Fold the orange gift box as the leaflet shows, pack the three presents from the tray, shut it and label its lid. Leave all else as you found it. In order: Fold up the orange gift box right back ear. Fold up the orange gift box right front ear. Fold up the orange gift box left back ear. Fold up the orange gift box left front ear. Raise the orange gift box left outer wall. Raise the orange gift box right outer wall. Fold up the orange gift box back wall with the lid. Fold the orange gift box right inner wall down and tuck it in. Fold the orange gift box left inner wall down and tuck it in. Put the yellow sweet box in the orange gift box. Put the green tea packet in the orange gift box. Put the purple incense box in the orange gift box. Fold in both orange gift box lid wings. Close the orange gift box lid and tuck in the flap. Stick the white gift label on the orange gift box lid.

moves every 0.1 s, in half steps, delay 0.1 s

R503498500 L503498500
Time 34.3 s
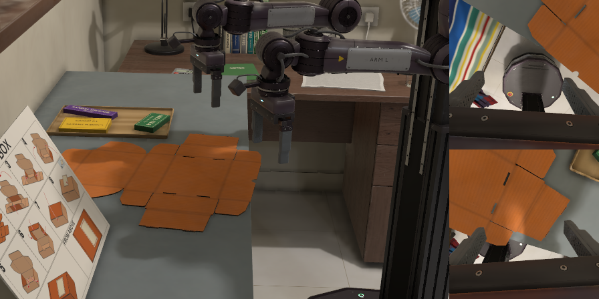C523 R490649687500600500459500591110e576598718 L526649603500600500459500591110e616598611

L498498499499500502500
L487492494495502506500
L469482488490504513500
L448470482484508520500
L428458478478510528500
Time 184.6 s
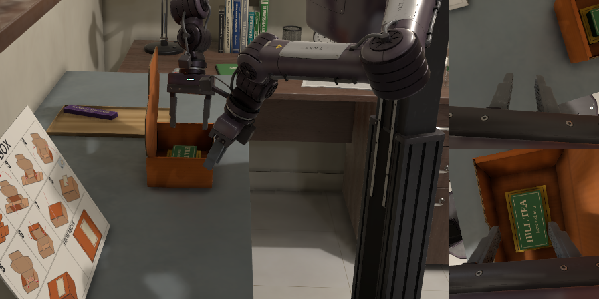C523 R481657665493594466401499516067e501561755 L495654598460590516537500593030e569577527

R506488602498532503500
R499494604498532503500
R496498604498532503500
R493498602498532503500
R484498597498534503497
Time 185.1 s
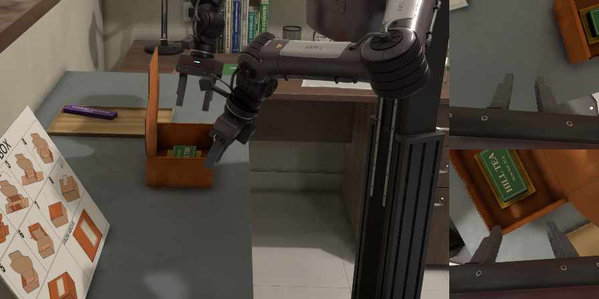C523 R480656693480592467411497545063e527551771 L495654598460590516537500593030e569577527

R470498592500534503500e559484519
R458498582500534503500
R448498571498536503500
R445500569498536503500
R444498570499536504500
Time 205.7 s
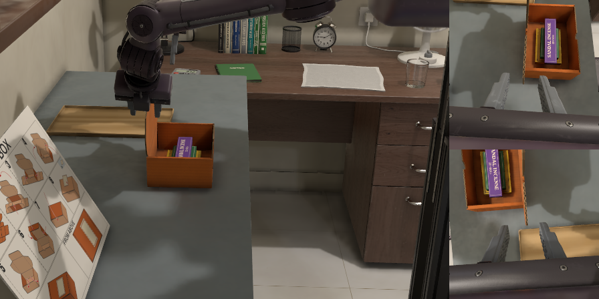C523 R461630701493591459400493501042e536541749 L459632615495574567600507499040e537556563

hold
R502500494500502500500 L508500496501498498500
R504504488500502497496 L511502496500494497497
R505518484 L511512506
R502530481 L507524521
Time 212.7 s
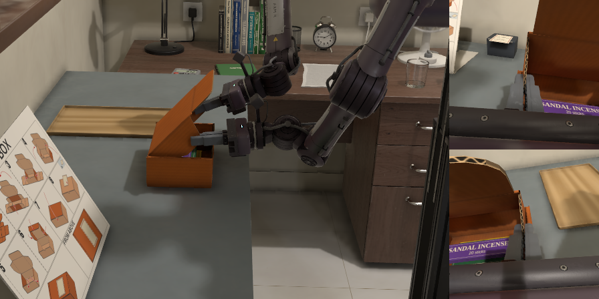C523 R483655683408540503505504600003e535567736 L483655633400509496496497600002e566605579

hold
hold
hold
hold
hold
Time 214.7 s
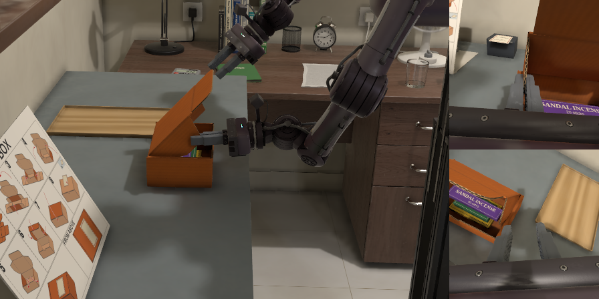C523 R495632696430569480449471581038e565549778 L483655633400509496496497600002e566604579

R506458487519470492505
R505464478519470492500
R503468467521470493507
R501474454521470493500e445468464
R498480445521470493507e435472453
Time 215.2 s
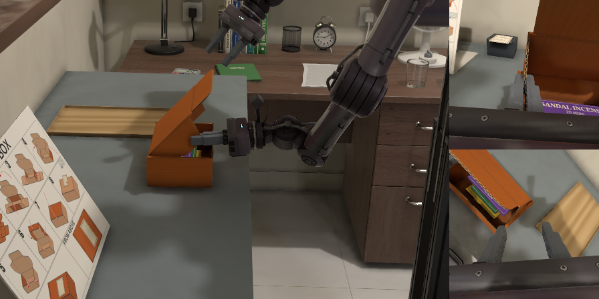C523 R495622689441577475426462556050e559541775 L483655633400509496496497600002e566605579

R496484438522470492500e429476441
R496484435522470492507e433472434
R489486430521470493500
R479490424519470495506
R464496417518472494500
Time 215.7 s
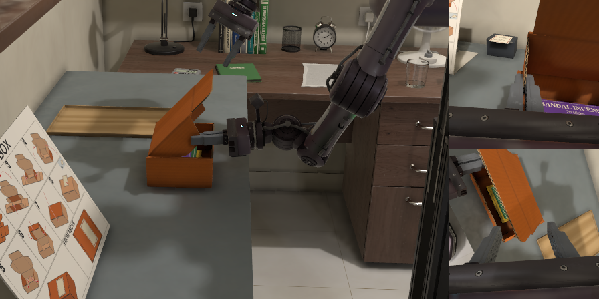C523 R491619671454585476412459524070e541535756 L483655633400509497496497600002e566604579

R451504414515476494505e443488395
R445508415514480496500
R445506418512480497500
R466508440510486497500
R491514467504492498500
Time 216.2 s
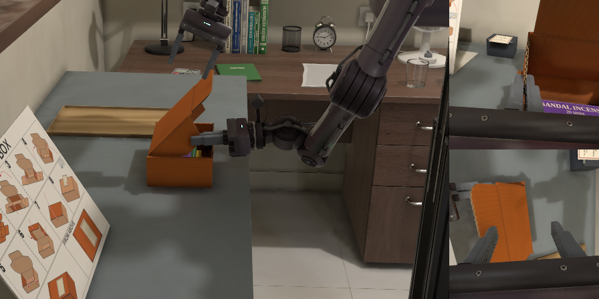C523 R478621649463590479407462502075e529534730 L483655633400509497496497600002e566604579

R516524487
R534536499
R537548502
R530558504502500501503
R519560502502500501503e499526489
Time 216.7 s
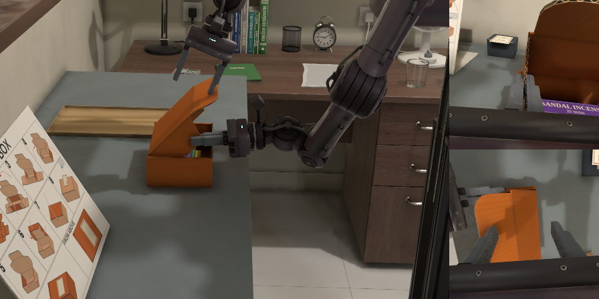C523 R484631647463590479407462501074e528540728 L483655633400508496496497600002e566605579

R510556503
R503544502
R500534503
R503516502
R510498503
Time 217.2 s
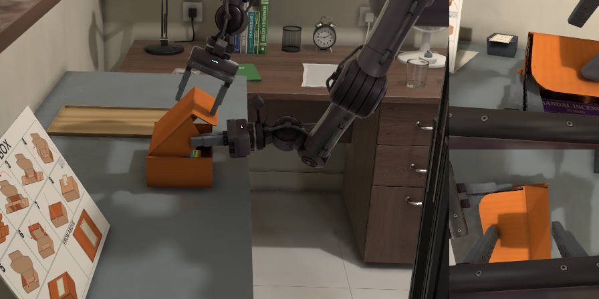C523 R484641647463591479407462500077e528544726 L483655633401509497496497600002e566604579

R512484502
R510480503 L503496500502500501516
R506484502
R503494502500500500500
hold
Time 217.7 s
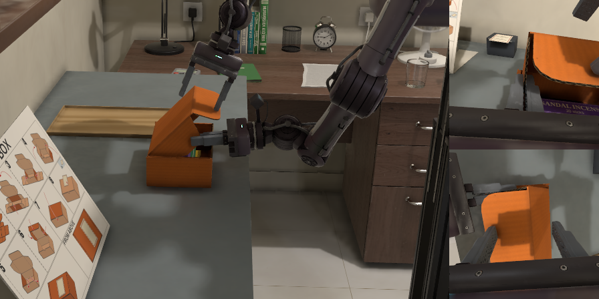C523 R486638647463591479407462500077e528542728 L483655633401509497496496600010e566604579

hold
hold
hold
L513500500498502499500
L530504498497506495500e521502473
L548508497497512490500e537502453
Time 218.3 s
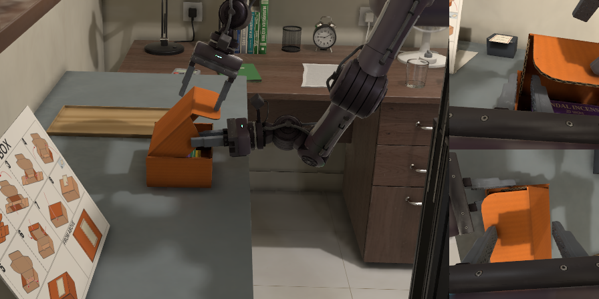C523 R486638647463591479407463500077e528543728 L484655633401510498497497600018e568605576

L562508499497518488496e545494441
R502498501 L559506496497520485500e533482437
L545506495495520483500
L523508490494524482500
L507508485493526479496
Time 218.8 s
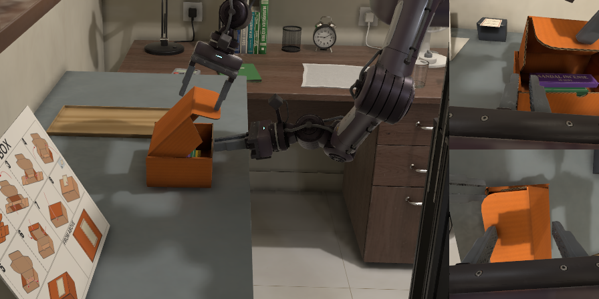C523 R486638647463591479407462500077e528543728 L498658632404524514515500599014e574599559

L501506486495524481500
L500504487497518485497
L501502493497510490500
L501498498500504497497
L502498501500502500500
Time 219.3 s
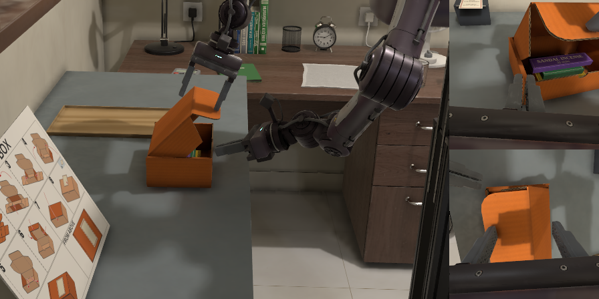C523 R486638647463591479407463500077e528542728 L498659628412538528530500595000e573589549

hold
hold
L488498503
L466496501
L452496503
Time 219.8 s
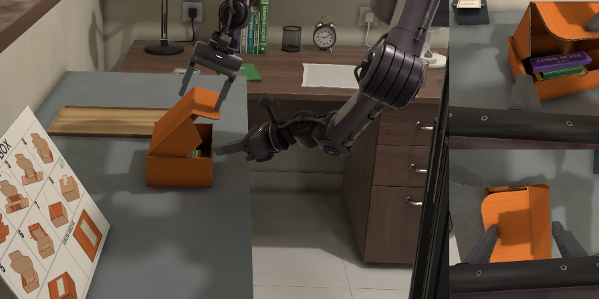C523 R486638647463591479407462500077e528542728 L496659628412538529531500595000e572589549

L449498506
L455502508e475500516
L465502508
L480510509
L489516504
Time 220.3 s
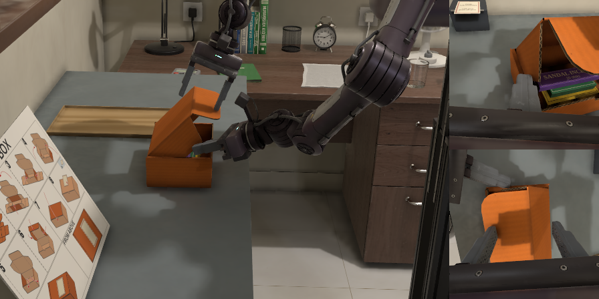C523 R486638647463591479407463500078e528542728 L483660629412537529531500595000e567589553

L498522503
L500526503
L503524502
L504530501
L509532502
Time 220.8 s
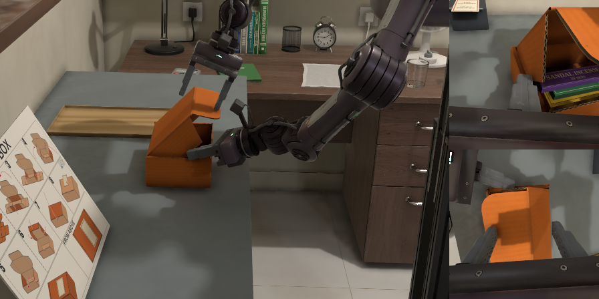C523 R487637647463591479407462500077e528542728 L481663630411535529530500595000e567592556

hold
L512532502
hold
hold
R498506503
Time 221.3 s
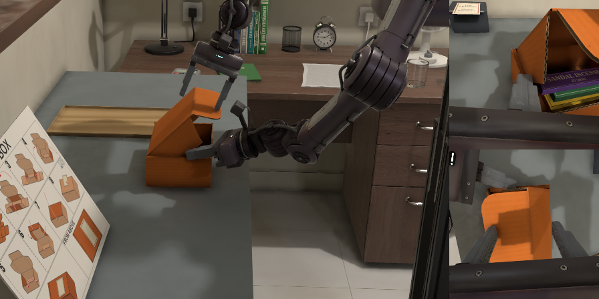C523 R487638647463591479407462500077e528543727 L481663630410533529530499595000e567593557

R495516503500500500496
R490526503500502500500
R488534503
R488538503499500502496
R490540503
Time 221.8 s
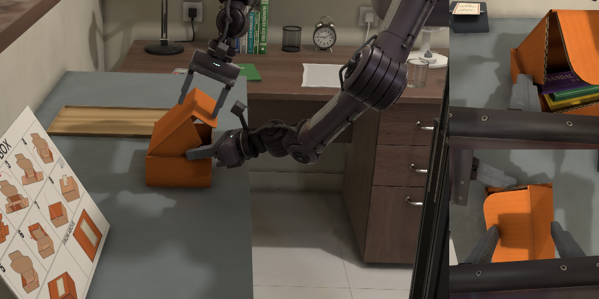C523 R485645648464591479407463501070e528547726 L481663630410533529530499595000e567593557

R490534503502500501496e498512486
R490528503
R490516503500500503496
hold
R498502503500500500496
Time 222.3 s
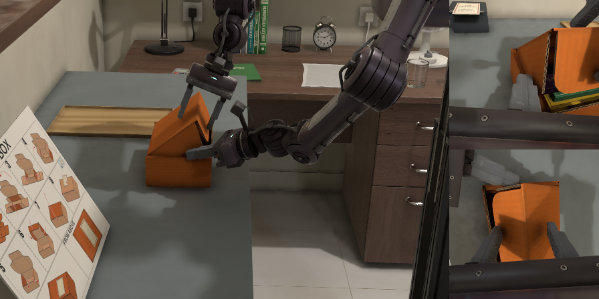C523 R484651648463591479407463501063e528550724 L481663630410533529530499595000e567593557

hold
R496500502500500503496
hold
R497498500500500500496
R497500500500500500490
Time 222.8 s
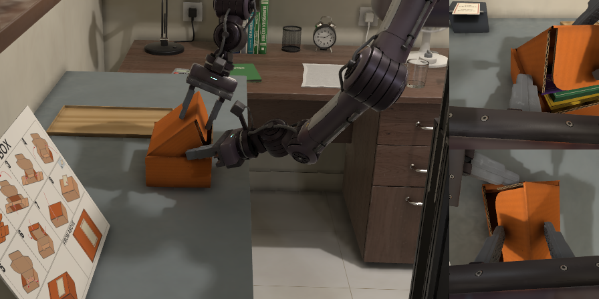C523 R484651648463591480407463501052e528550724 L481663630410533529530499595000e567593557

R499506502
R502514501500500500504
R504524501
R506532502500500500505
R509532502
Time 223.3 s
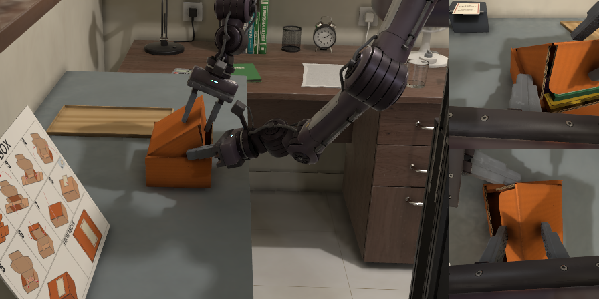C523 R485654648463591480407462501053e528552724 L481663630410533529530499595000e567593557

R506522502500500500506
R508516503500500497500
R506510502499500494513
R509508505500500490500 L514518496
R509502505500500487508 L517498488
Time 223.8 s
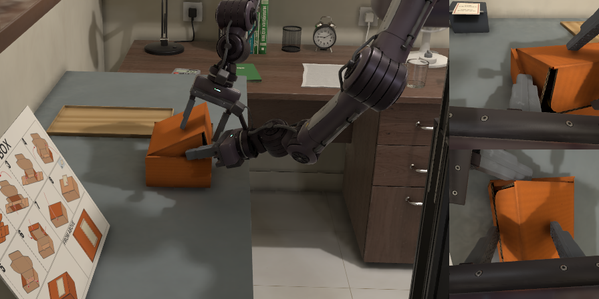C523 R486658648466592480406465501073e529554723 L482663630410534529530499595000e568592556

R512502507500500487500 L519476482e503468467
R511500506499500492500 L523454477498502496500
R513506506499500494500 L539444477
R515516504 L556448475
R513524503 L556456478
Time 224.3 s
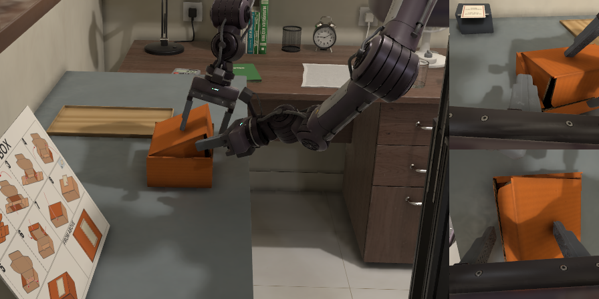C523 R488659649472594479404472501081e529555724 L490652623412538529532500595000e572583544

R512530502 L544466484
R510532503 L526480493
R508532503 L511492499
R506528502e501512486
R503520502
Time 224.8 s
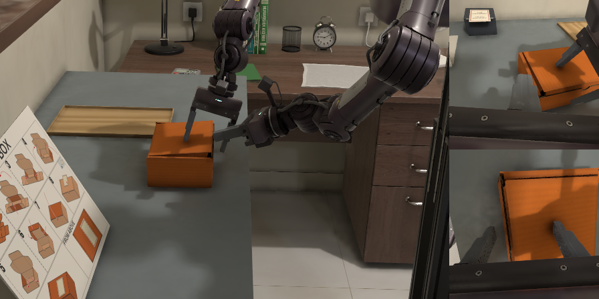C523 R490667649472594479404472501081e529559722 L496647620412538529532500595000e576579540

R503512502
hold
hold
hold
R503480502 L498500496
R503456502 L495500491
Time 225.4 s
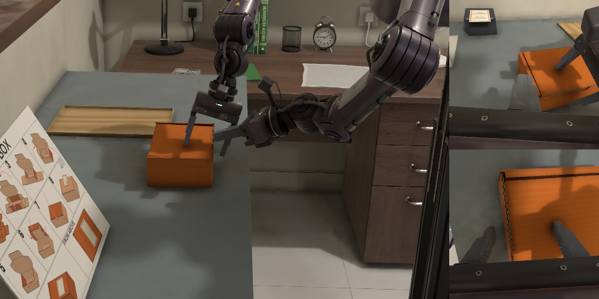C523 R490668649472594479404472501080e529558722 L496648620412538529532500595000e576579540

R499438502 L491498485
R497438508500502503492 L489496481
R482454516504506508500 L488496480
R465474528507510513481e497482498 L488496480
R448484540509514520500e497484495 L488496480
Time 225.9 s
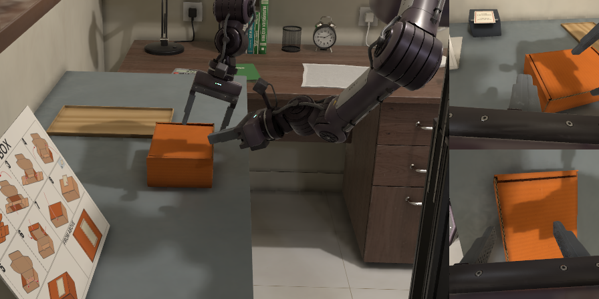C523 R487654651468593482405468504080e529551726 L493647615412538529532500595000e577576538

R439484548511518524476 L486496479e494486495
R435484553513518526500 L488498480
R434484554512518527489 L488498480
R436484554512520527500 L491498480
R436484554512520527491 L491496480
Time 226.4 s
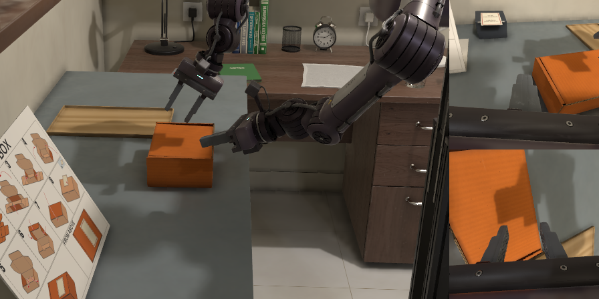C523 R469650665446584499417446514040e528550725 L489647609412538529532500595000e577572536

R438484553513518526500 L488496480
R438482553513518526500e497506478 L488496480
R438482553512520527500e498510470 L488496480
R438482553512520527500 L488496480
R439482551510518526500 L488496480
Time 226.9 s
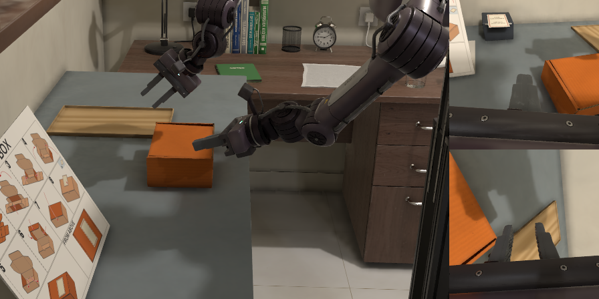C523 R451646679428567520436426520031e528552720 L485646603412538529532500595000e578570535

R440480552510518526500 L488496480
R452484544511514522500 L491498483
R467488532508510516500 L496498489
R483492518504506508500 L498496496
hold
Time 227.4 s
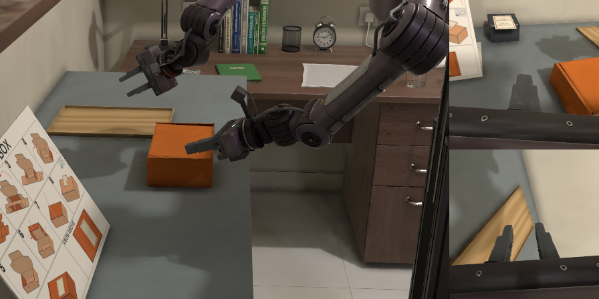C523 R437642690421550535454414520031e528557715 L482646598412538529532500595000e578568534

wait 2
R503498502
hold
R503498505
hold
R503498505
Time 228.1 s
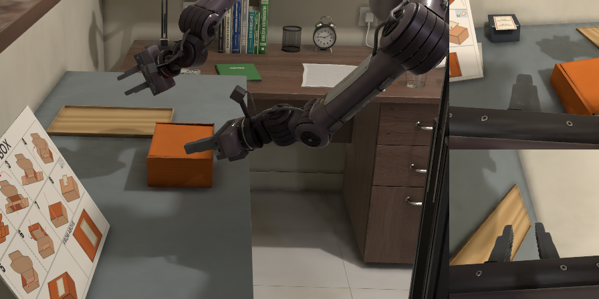C523 R437642690421550535454413520031e528557715 L482646598412538529532500595000e578568534

hold
hold
hold
B501500502
B505501513
B510502529
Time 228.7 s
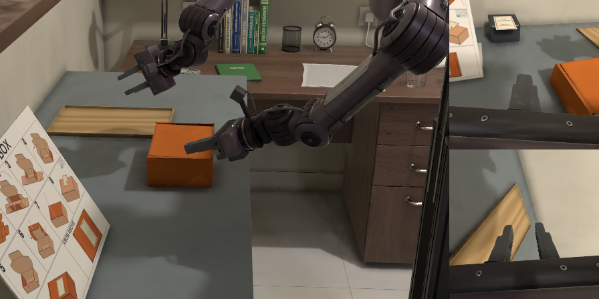C523 R437642690421550535454413520031e527557714 L482646598412538529531500595000e579568533

B516504544
B520506556
B523507564
B524506567
B524506565
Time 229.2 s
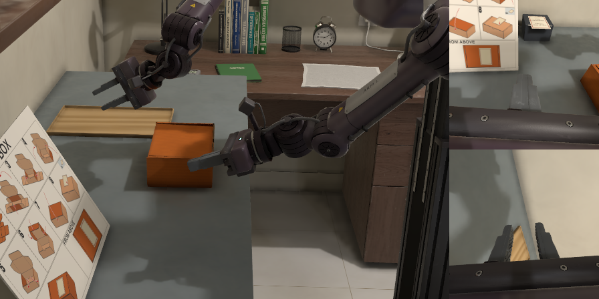C523 R423642650416550519451414510031e506557689 L486646569408538511512500599000e595568524

B521506558
B517505548
R503498505499500502500 B511503534
B505501517
hold
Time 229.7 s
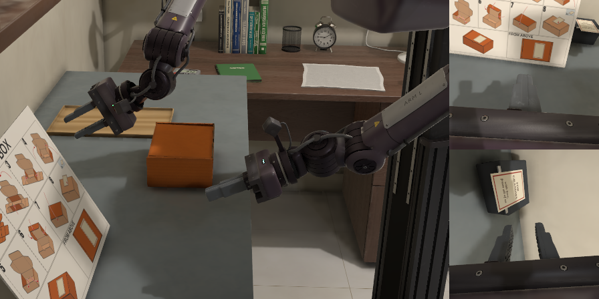C523 R419642611413550503450413501031e494557669 L495646543408538494494500600000e609568520

hold
hold
hold
R501500498
hold
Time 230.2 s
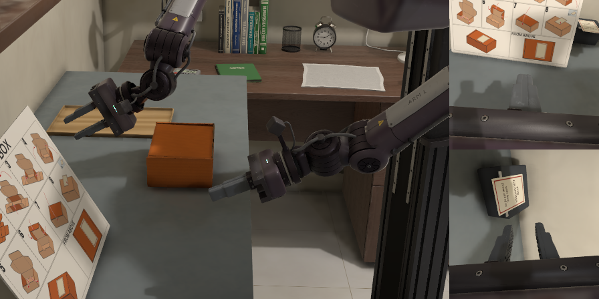C523 R419642613413550503450413502031e494557669 L495646544408538494494500600000e608568520

hold
hold
hold
hold
hold
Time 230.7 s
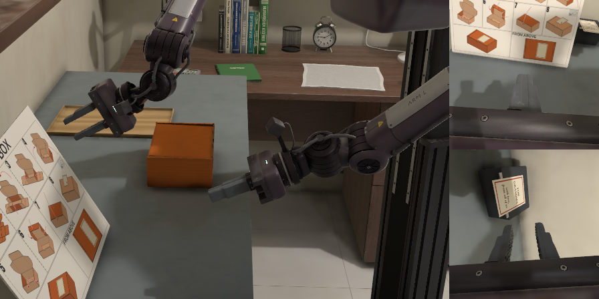C523 R419642612413550503450413502031e494557670 L495646544408538494494500600000e608568520

hold
Re501506498 L500496503e498504499
Re500508500 Le502506497
R502496504e497508500 Le502508497
Re497508500 Le504510495
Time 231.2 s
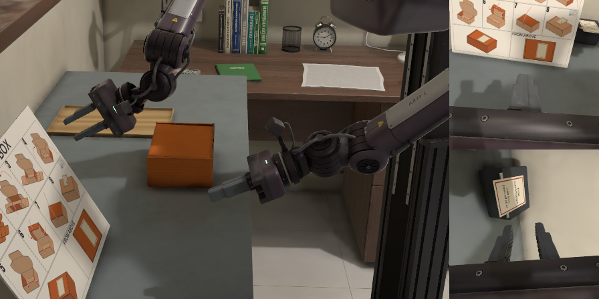C523 R419642612413550503450413502031e493557670 L495646544408538494493500600000e609569520

Re498512503 Le505510497
Re498512503 Le507512498
Re498514503 Le508512496
Re496516505 Le508514496
R500496503e496516505 Le508514496
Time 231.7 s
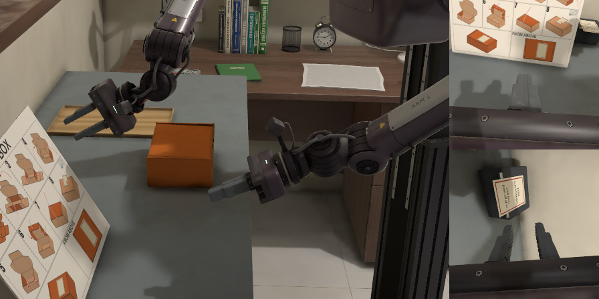C523 R419642612413550503450413502031e492560672 L495646544408538494494500600000e612572519

Re496516505 Le508516496
Re496518505 Le509516495
Re496520505 Le511518496
Re498520506 Le512520497
Re498520506 Le510520497
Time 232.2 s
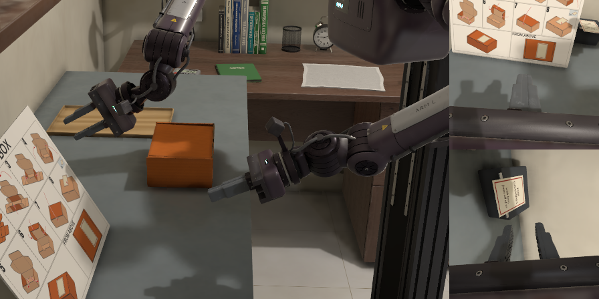C523 R419642612413550503450413502031e491565675 L495646543408538494493500600000e615577518

Re499520504 Le510520497
Re499520504 Le512520497
Re499520504 Le511520499
Re500520503 Le510520500
Re499518502 Le508518499
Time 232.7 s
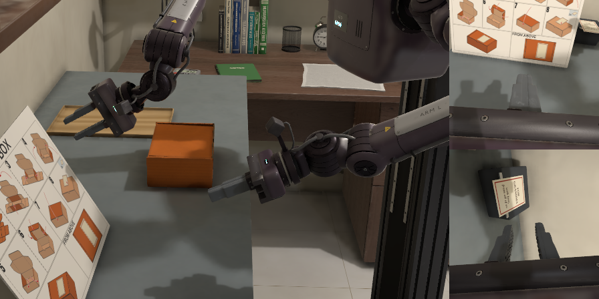C523 R419642612413550503450413502031e490569677 L495646544408538494494500600000e619581518

Re499520502 Le508520499
Re500520503 Le510522500
Re502518501 Le508520499
Re502522501 Le510522500
Re500526503 Le512528502
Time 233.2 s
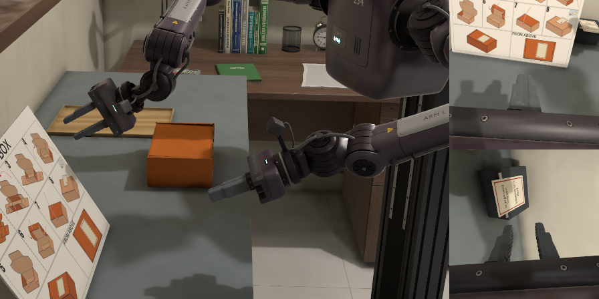C523 R419642612413550503450413502031e490574679 L495646543408538494494500600000e623587518

Re500524503 Le512528502
Re502522501 Le509526502
Re502522501 Le509526502
Re502522501 Le509528502
Re503522500 Le509530502
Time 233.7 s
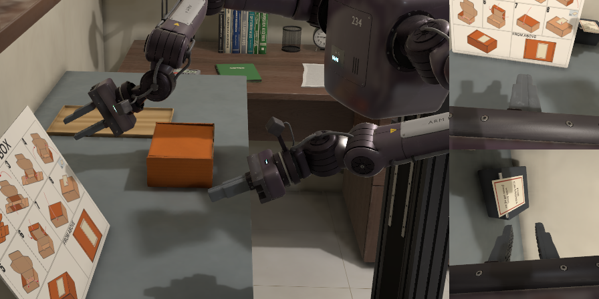C523 R419642612413550503450413502031e490580681 L495646544408538494494500600000e626593519

Re503524500 Le509532502
Re503524500 Le506534502
Re503522500 Le504530501
Re501518498 Le502524501
Re501514498 L500500503e500520500
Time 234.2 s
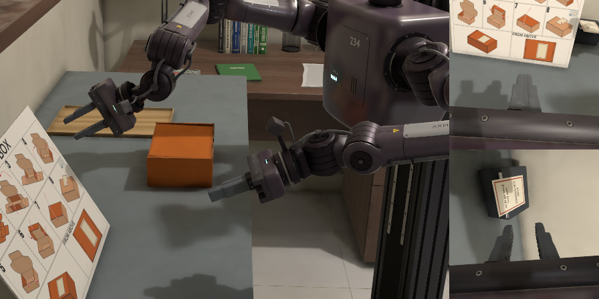C523 R419642612413550503450413502031e491586681 L495646543408538494494500600000e629601519

Re501512498 Le498518499
R502502504e501512498 Le498514499
Re501510498
hold
hold
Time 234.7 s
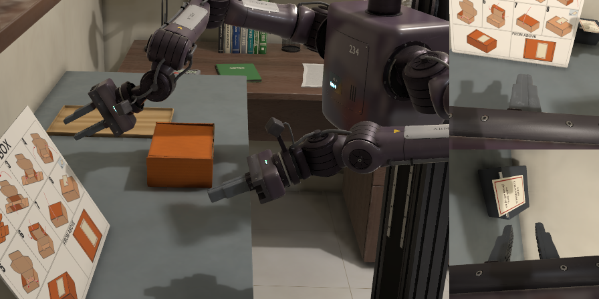C523 R419642612413550503450413502031e491588682 L495646544408538494494500600000e630604520

hold
R502500501
hold
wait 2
R502500501
R498500499
